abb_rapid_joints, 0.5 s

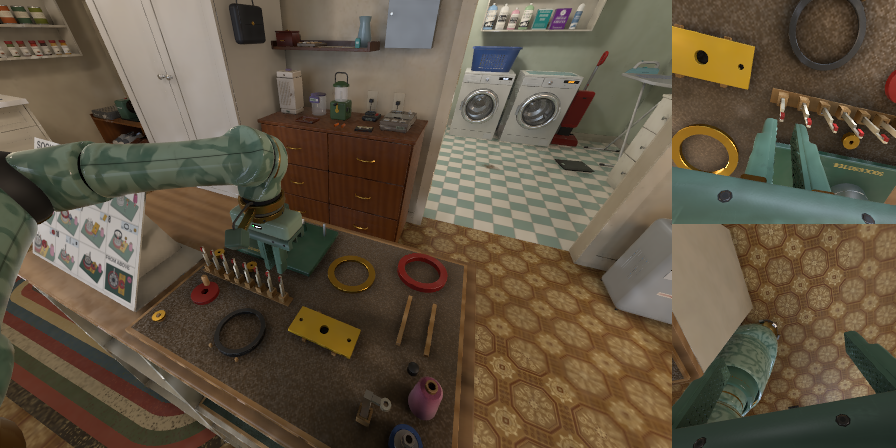R joints 145 76 -109 119 158 -132 93, 402 -363 233, -1 0 -100, 0 -100 0, 110. L joints 111 62 -93 119 131 -111 -87, 455 276 121, 1 0 -100, 0 100 0, 15. Torso joints 222. Base. Camera 197 36 469, 73 33 -60, 41 -91 0
T_ROB_R: MoveAbsJ [145.2,75.8,-108.8,119.5,158.1,-131.7,92.7], vmax, fine, tool0;
T_ROB_R: g_MoveTo 110.0;
T_ROB_L: MoveAbsJ [110.7,61.9,-92.9,119.3,130.7,-111.0,-86.7], vmax, fine, tool0;
T_ROB_L: g_MoveTo 15.2;
Set_torso [222.3];
Set_base [0.0,0.0,0.0];

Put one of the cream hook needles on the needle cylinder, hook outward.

T_ROB_L: MoveAbsJ [108.0,61.9,-92.9,119.6,127.2,-108.9,-87.6], vmax, fine, tool0;
